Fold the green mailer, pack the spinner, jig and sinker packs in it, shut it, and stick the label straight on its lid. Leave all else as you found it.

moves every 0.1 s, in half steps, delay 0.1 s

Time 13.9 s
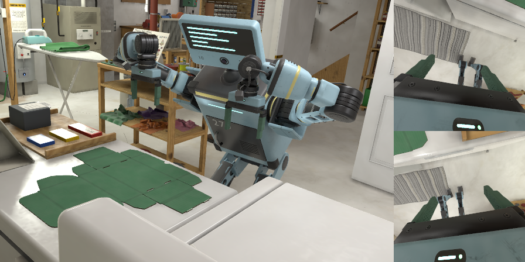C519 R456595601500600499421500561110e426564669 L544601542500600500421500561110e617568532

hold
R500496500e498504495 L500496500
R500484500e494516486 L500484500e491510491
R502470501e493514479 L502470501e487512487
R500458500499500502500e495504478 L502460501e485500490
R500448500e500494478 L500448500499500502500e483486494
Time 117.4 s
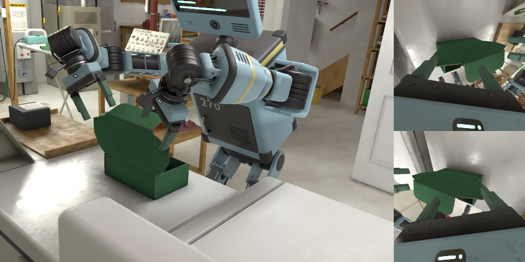C519 R436580507548585477423553537097e425557592 L477580473469585542449447568098e562549485

R509534500 L490534511
R506526496500502500500 L495526506
R504514496 L496516503
R504512497502502501500
R504508500503508504500 L502504501497492496500e511488496
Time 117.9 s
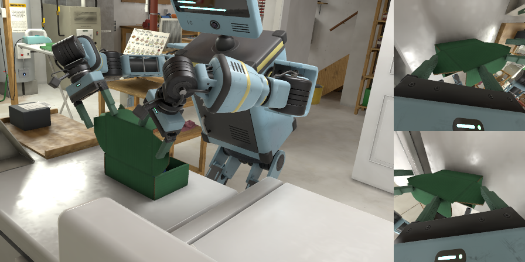C519 R438586507547585475425553539097e423561594 L476587475469585543450447568098e562553484

R504504504505516507500 L503502504494484495497
R506504505506520510500 L504500504492480494500
R504504504506520510497 L505500503494478495500
R505504503504520506500 L505502503496478494500
R507504504504522504500 L504502504498480495500
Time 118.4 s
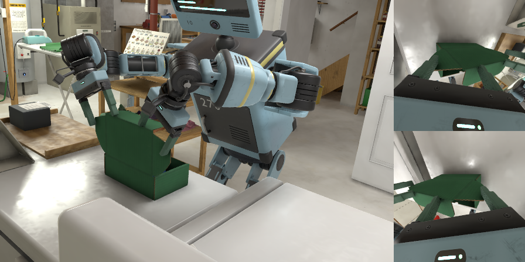C519 R439585509539588471429548551094e420561598 L477586476466588534438452562095e567550483

R506506505504522504500 L504502504497480496500
R506506505504520504496 L506502505497478496496
R509506504504522502500 L505502507499476497500
R508508502503524499496 L501502507501476498492
R508506502503526499500e491494518 L501504507501474498500
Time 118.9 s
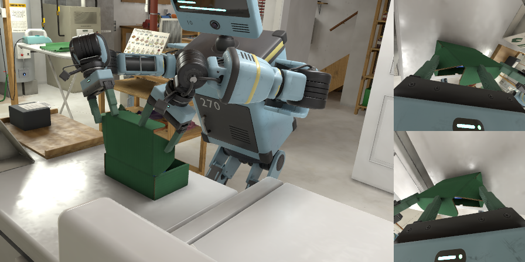C519 R441585510532588465440547564088e417561602 L478586478460588526427453549088e573548483

R508508502502526501492 L503504508501474498492
R513506500500530500500 L499504511502470501500
R512508499499534497489 L497506510504468502489e521488502
R513506495497532496500 L495504511504468504500
R510508494497530496489 L494506508504470504489
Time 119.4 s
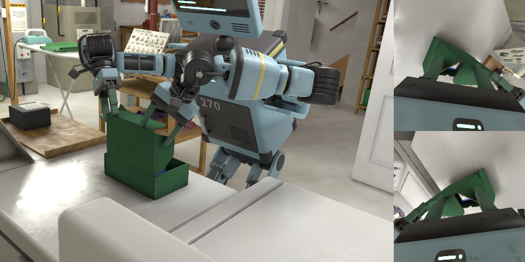C519 R444584510523586455459551576070e415560607 L477585481452586516419449528070e579546483

R512508490494528495500 L489504508503472508500
R508510493491524496500 L493508505504476511500
R516512504487506494500e488512523 L502508514505494513500
R522514513486488493500 L512510521504512515500
R522516518487480494500 L515512523504520515500
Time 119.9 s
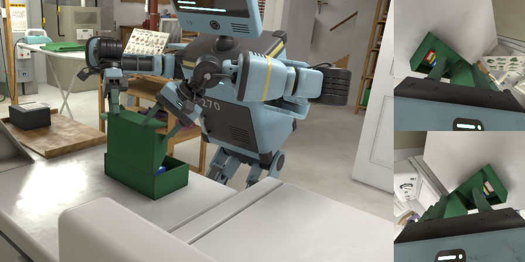C519 R446584510520579442474561575060e412562611 L477585484440580510422440514060e586546483

R520516514491480496497 L513512520504520511497
R516514512493482496500 L512512517503518508500
R516516512495482497497 L512512517504518506500
R515518514497480496500 L512514517502520505497
R513518513499478497500 L511514514503520504500
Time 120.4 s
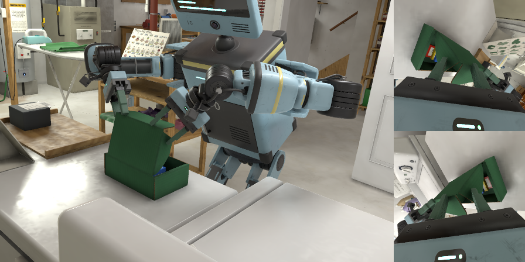C519 R451586515533572439464569563056e410568618 L481587489435573524432431525055e593553482

R514518512499480497500 L512516512503520504500
R514518512499480497497 L512516512503520504497
R514520512501480498500 L511516514502522501500e496510498
R511522510502478501500 L510518512501522498500e492508498
R511522510502478501500 L508518511498522499500e492510498
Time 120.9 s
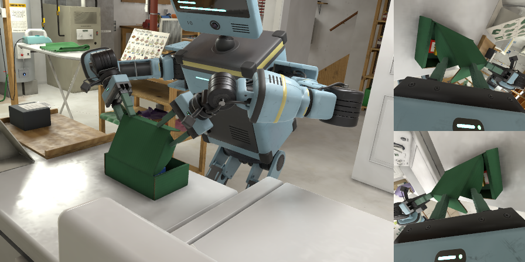C519 R455588519546570445455572553054e409573620 L484590493439570537440428536053e594557481

R511524510502478501500 L509520513498522499500e492510498
R513528513506474505500 L512526517496528496500e481508497
R518536518509468509497 L514532521494534490500e477506497
R518536518508468511508 L513534520491532491500
R514536516508472511500 L512532517491526491500
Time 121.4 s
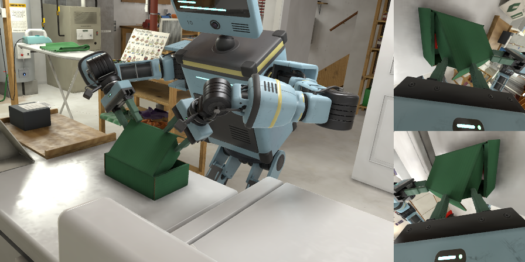C519 R458594523555573460440568542052e410576618 L488595498453574548448432552053e591559481

R507524508505484507500 L505520512496518496497
R504510500502494501490 L500508504498508499500
hold
R501504498500500500505
hold
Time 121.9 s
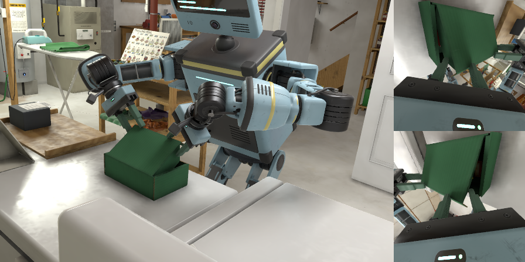C519 R460598525556576468434565538046e411577615 L490599499460577550451436559050e589560480

hold
R500500500 L500500500500500500500
hold
hold
hold
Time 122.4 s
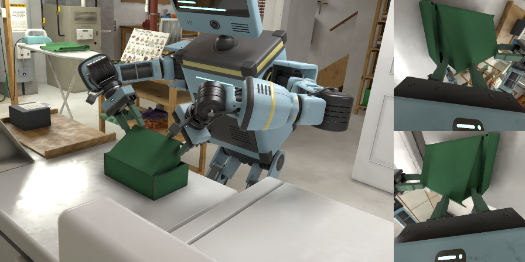C519 R460598525556576468434564538052e411577616 L490599499460577550451436559050e589560481

hold
hold
R504500497 L496500503
R505502494 L495500502501502503500
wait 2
L495500502499500502503
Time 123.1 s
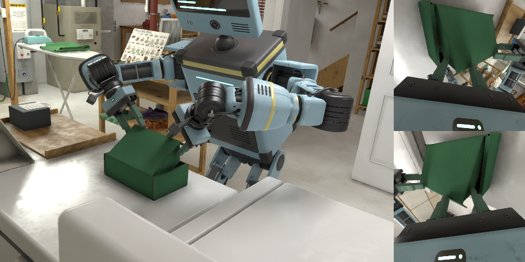C519 R460598525556577468434564538052e412577615 L490599499460576550452436559050e588560480

hold
L496502503
hold
hold
L497502501500500500529
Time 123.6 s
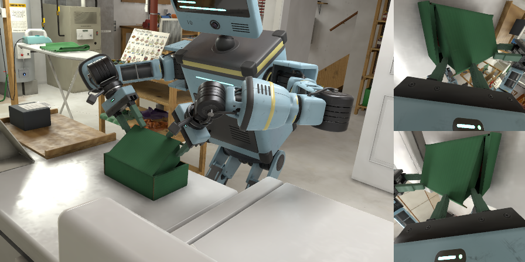C519 R460598525556577468434564538052e412577615 L490599499460577550452436560053e588560480

hold
hold
L500500500
L501490498498506504500
L504474497491514509500
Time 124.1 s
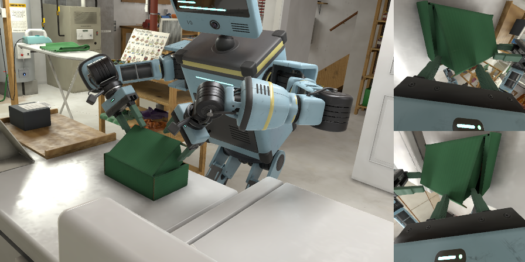C519 R460598525556576468434564538052e412577615 L489599500460577550452436560082e588560480

R501500498500498500500 L503468499485520513500
L497474505482522513500
L492482512479524514500
L490488515479526516500
L488490514479526516478
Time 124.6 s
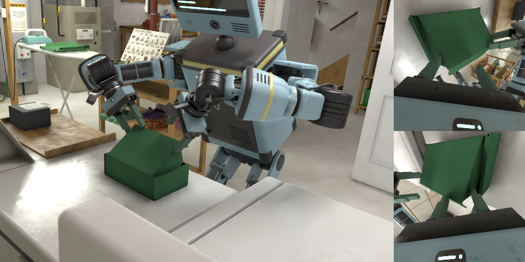C519 R460598525556577469433564538052e412577615 L489593501460579546473442577083e587558481

L484492519481526515500
L481492524482528518500e487494500
L480492526482528518500e487494500
L485496517480526517500e488492501
L486496515480526517500e487500500
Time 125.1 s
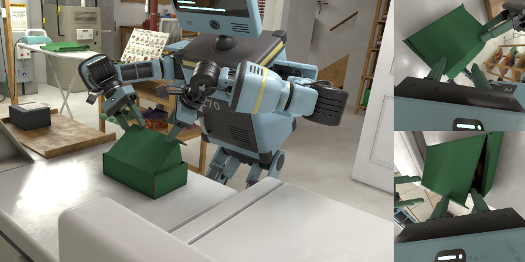C519 R460598525556576468433564538052e412576615 L485591506459582541502456590060e584557481

R501502498 L488498516480526517500e491500500
L487502518479524514500
L485498517479524516500
L486504515481526515500
L486508515481526515500
